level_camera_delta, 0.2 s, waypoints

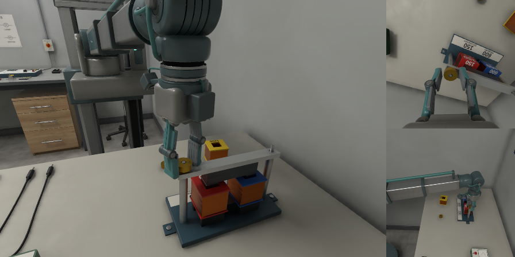R -12 196 285, 0 100 0, 71 0 70, 39. Camera 349, 1 42 91, 100 -2 0

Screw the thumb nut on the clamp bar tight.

R500500500500454500500
